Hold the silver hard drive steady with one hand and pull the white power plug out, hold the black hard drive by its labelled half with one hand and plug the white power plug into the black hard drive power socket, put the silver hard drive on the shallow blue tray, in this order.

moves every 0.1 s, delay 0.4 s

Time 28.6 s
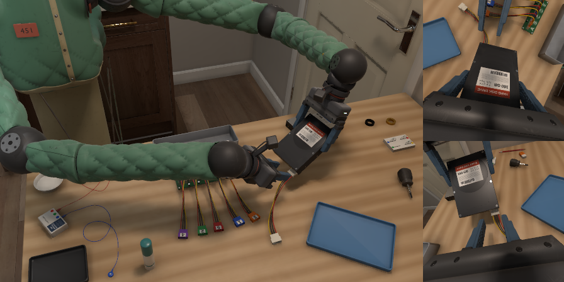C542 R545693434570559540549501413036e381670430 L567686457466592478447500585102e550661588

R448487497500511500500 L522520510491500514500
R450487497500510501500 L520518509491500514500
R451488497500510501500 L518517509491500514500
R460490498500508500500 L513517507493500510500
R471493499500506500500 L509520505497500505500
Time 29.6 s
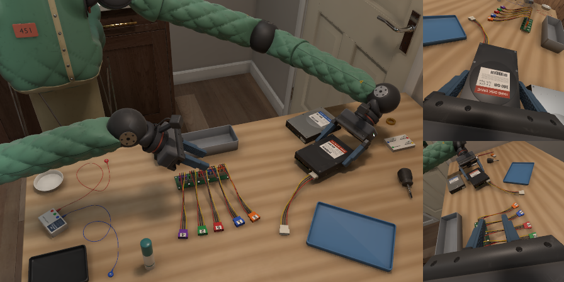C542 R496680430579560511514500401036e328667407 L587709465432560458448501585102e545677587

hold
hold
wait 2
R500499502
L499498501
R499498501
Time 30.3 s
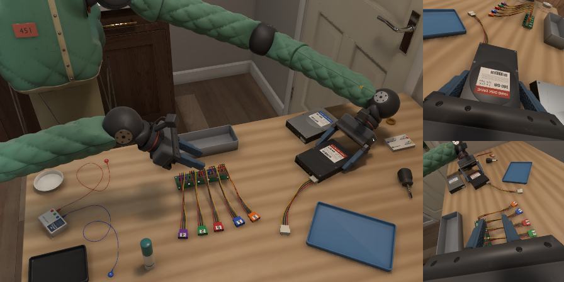C542 R494680430579560511514500401036e327667407 L588712465432560458448500586102e545678586

hold
hold
L498499501500500499510
hold
hold
L499498501
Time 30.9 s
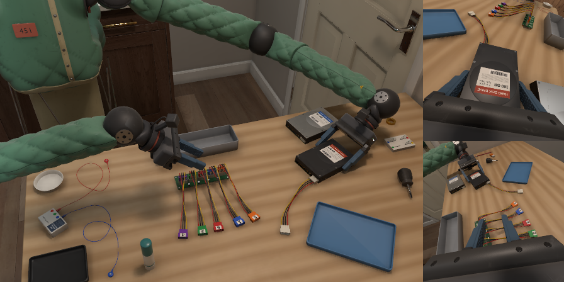C542 R495680430579560511514500401036e327667407 L588712465432560458448500585102e545678586

L500493502
L501486503
L503478506
L504472511
L501475522499501500500
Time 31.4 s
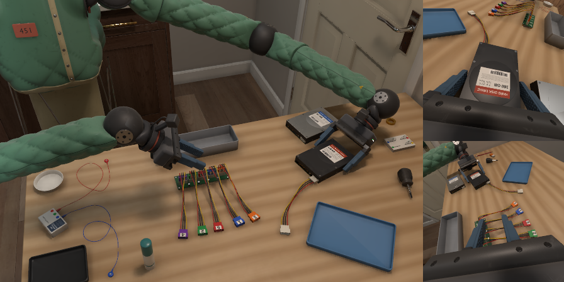C542 R495680430579560511514500401036e327667407 L588712465432561458448501586110e545678586

L495485538e505474531
L491494547500501500500e507454543
R499498502 L492496548500501500500e507441539
L491498545500502501500e505438528
R499499499 L491500546e503437521
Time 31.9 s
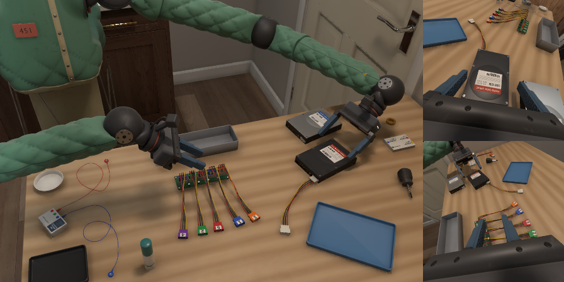C542 R495680430579560511514500401036e327667407 L590702470432561458449501586110e546672592

L493502544
L494504533
L496504520500501500500
L497503510
R499499500
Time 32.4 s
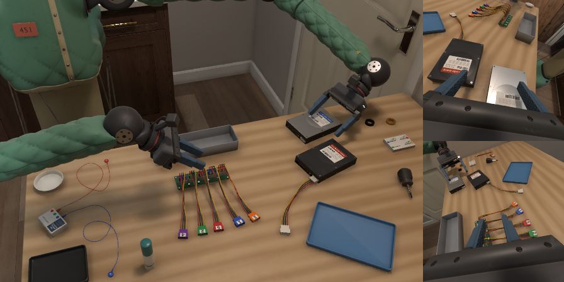C542 R495680430579560511514500401036e327667407 L585702493431560460451501587110e549634614

hold
L497497502
hold
R498498501
L498499501
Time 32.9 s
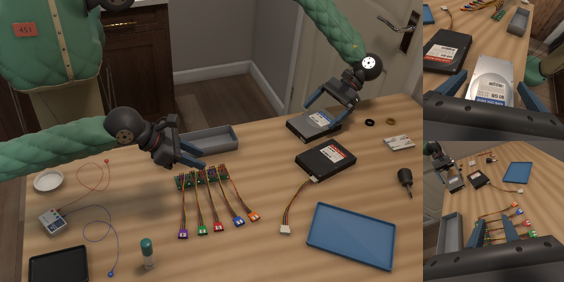C542 R495680430579560511514500401036e327667407 L584704503430560461451501587110e549620616

L495504500
L492509499
R499498501 L492510498
L493508499
L495504500
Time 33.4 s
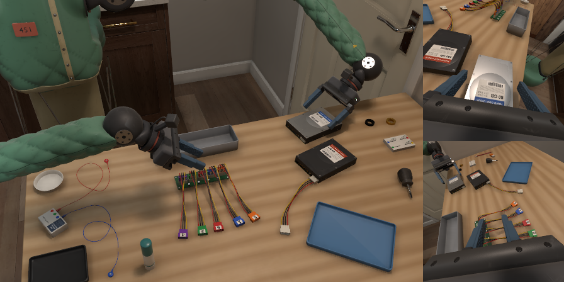C542 R494680430579560511514500401036e327667407 L584704503430560461451500587110e549620616

hold
hold
L498497502501500499460
L498498502501500499460
L498498501500500500460
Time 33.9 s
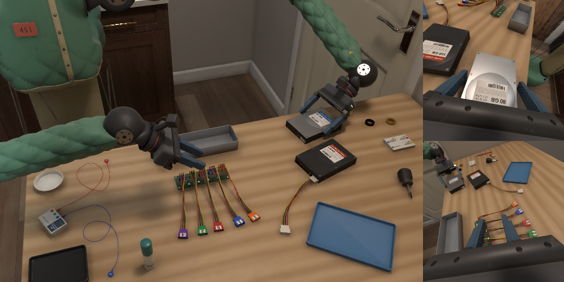C542 R495680430579560511514500401036e327667407 L581710502430560461451500587110e549623616

L498498501499500500490
L498496501499500500490
L498490501500500500490
L498482501
L498477501
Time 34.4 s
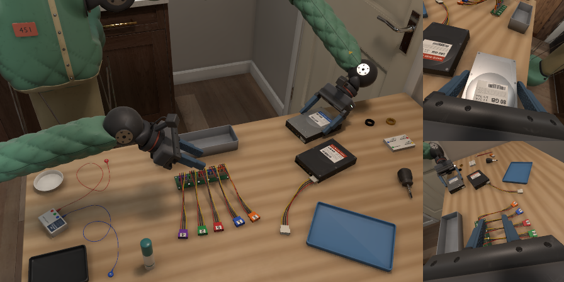C542 R495680430579560511514500401036e327667407 L581709502431561461451500587101e549623616

L498478502499500500500
L499486502
hold
L499497501
hold
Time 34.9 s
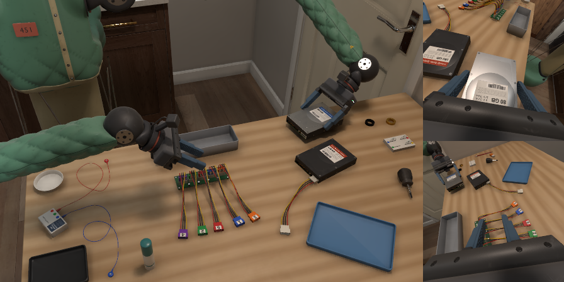C542 R495680430579560511514500401036e327667407 L581705502431561461451500587101e548618616

hold
hold
hold
hold
hold
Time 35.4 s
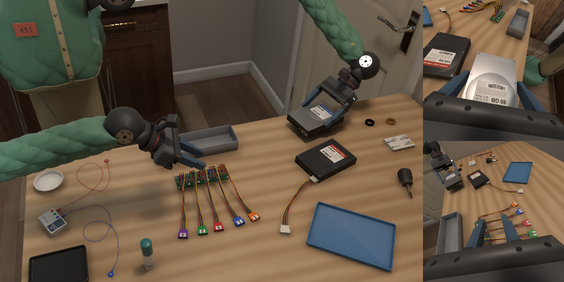C542 R495680430579560511514500401036e327667407 L581702502431561461451500587101e548617616

L498496501
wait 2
L498494502
L498487502
L499478500
L499473494500498500500
L500474484500494500500
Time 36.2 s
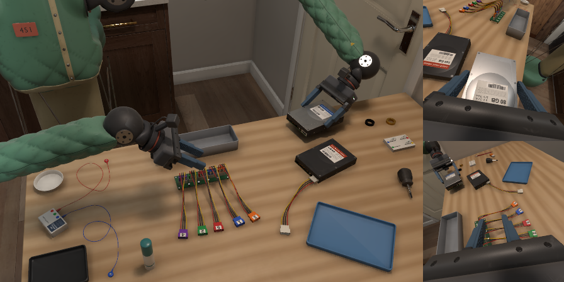C542 R495680430579560511514500401036e327667407 L581702502431561461451500587101e548616617

L503482467499489501500
L505491453499484501500
L507497446500481500500
L508497446500481500500
R498498501 L507497446499481500500
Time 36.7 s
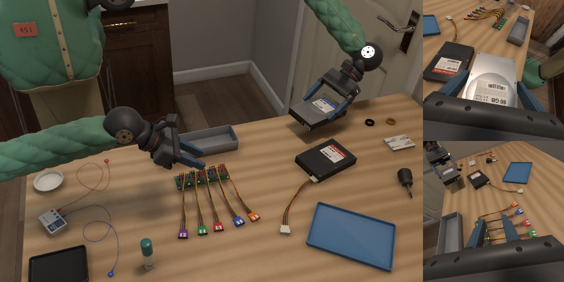C542 R495680430579560511514500401036e327667407 L581693498433561458447500585101e548612617

L506496445499481500500
L506495444499480500500
L506495445499480500500
R499498501 L506496447499481500500
L505497451499481500500
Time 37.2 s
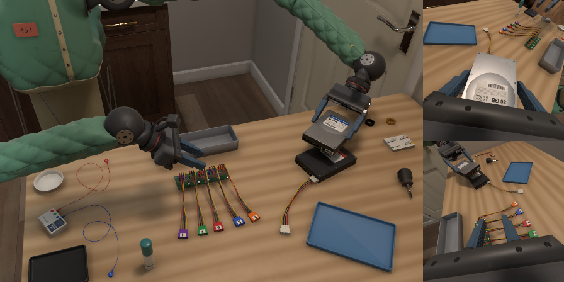C542 R495680430579560511514500401036e327667407 L586692470449561439423499563101e549639612

L504497456499481500500
L503496460499481500500
L501495467499481500500
L501495473499481499500
L500496478500481499500
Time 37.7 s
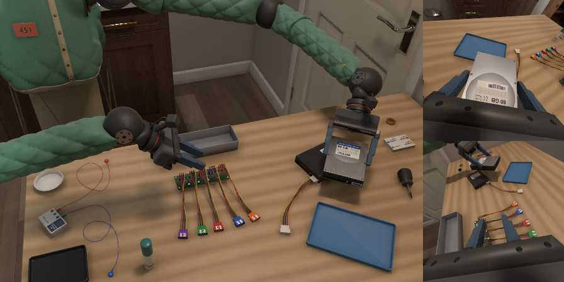C542 R495680430579560511514500401036e327667407 L590692440474561425405499532101e550658596

L500497479500481500500
L499497481500481500500
L498497482500481500500
L497497484499481500500
L497496485499481499500
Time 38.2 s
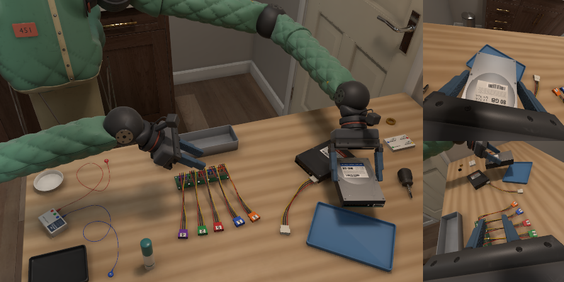C542 R495680430579560511514500401036e327667407 L592692422503561421400500496101e550661586

R498498501 L496498486500481499500
L496498487500481500500
L496498488499481500500
L497497489499482500500
L497498490500481500500
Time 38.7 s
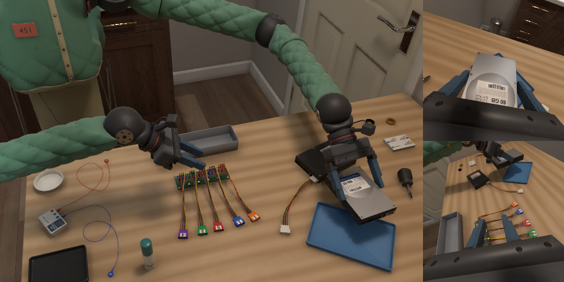C542 R495680430579560511514500401036e327667407 L593692413528561426407499464101e549666577

L496499491500481499500
L494501489500481499500
L494504487500481500500
L493510487500482500500
L492514489500484499500e489505463
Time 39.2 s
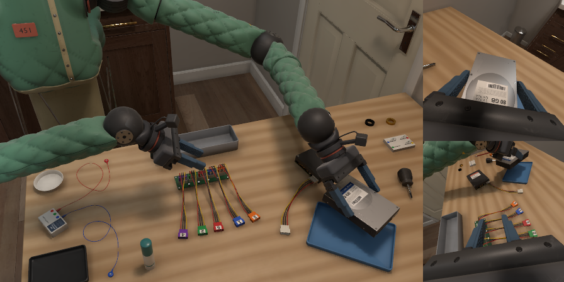C542 R495680430579560511514500401036e327667407 L592693406554561443428499431101e545675562

L492512493500488499500e495495472
L496504497500492499500e498492481
L497500499e499493487
L497499500e500494491
R499498501 L498497501
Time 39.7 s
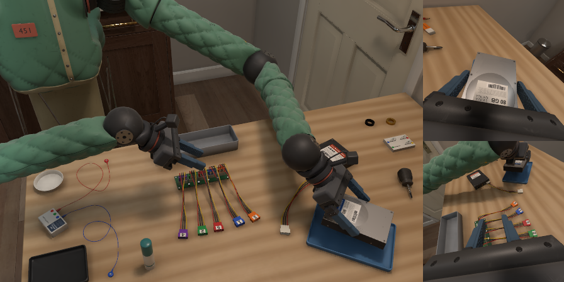C542 R495680430579560511514500401036e327667407 L590697400569562462453499412101e539682544

L499497501500500500500
hold
hold
hold
R498498501 L498496502
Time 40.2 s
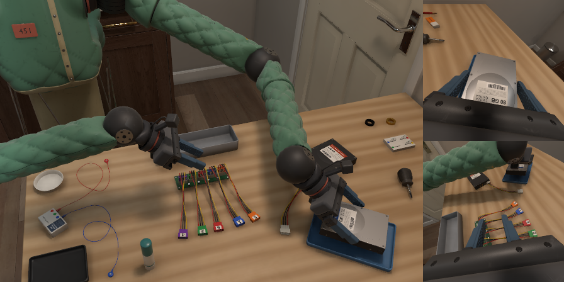C542 R495680430579560511514500401036e327667407 L589701398573561469462500408101e540677541

L498499501500500499500e498500493
L498506500e500495492
L499510500e499496492
L499510501500500499500e497502492
L498509501
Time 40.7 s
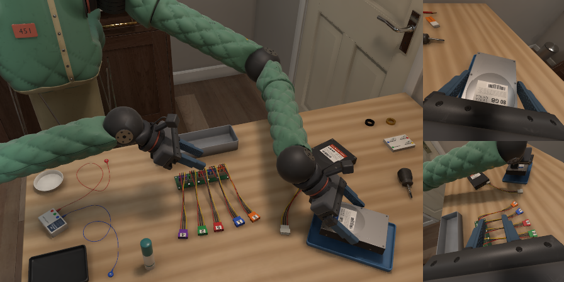C542 R495680430579560511514500401036e327667407 L589701398573561469462500408101e540677541

L498505501
R499498501 L498500500
hold
hold
hold
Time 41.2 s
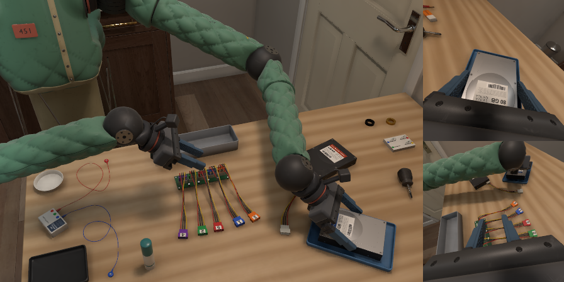C542 R495680430579560511514500401036e327667407 L589708398574561470462500408101e541675541

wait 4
L500498501500499500510
hold
L499498501
hold
L498495501
L496488502
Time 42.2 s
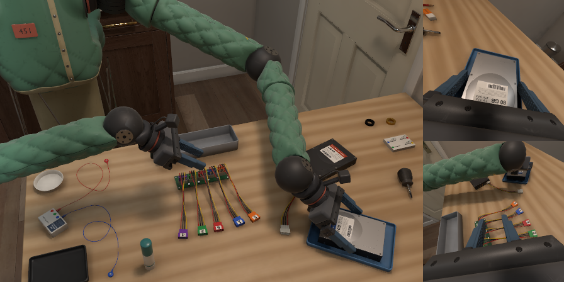C542 R495680430579560511514500401036e327667407 L589708397574561470462500407109e541676541

L492478503
L486469505
L481463508
L476461510
L475461510
L477466509
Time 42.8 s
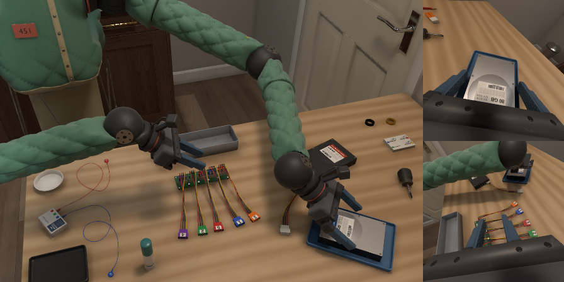C542 R495680430579560511514500401036e328667407 L588705398574561470463500407110e541674541

L481473508500500500500
L487481506
L492488503
hold
hold
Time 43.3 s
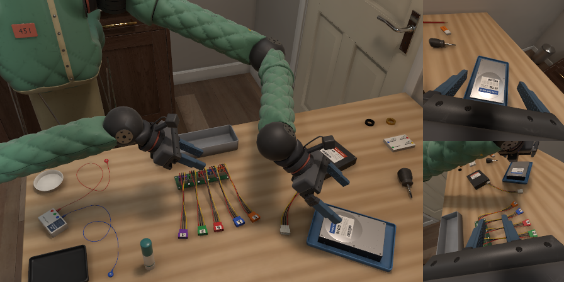C542 R495680430579560511514500401036e327667407 L576685403574561470462500407110e544669544

L499497501
hold
hold
hold
hold
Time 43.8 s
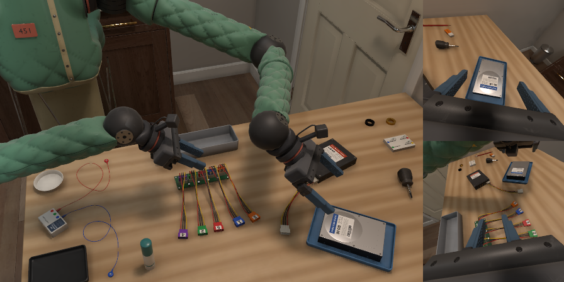C542 R495680430579560511514500401036e328667407 L572680404574561470462500407110e545668545

hold
hold
hold
hold
hold
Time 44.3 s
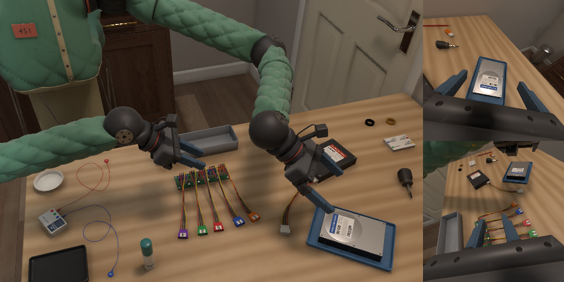C542 R495680430579560511514500401036e328667407 L572680404574561470462500407110e545668545

hold
hold
hold
hold
hold
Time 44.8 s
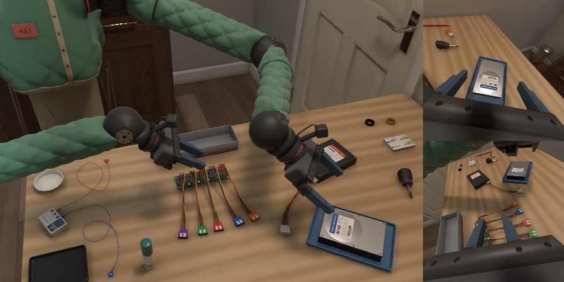C542 R495680430579560511514500401036e328667407 L572680404574561470462500407110e545668545

done
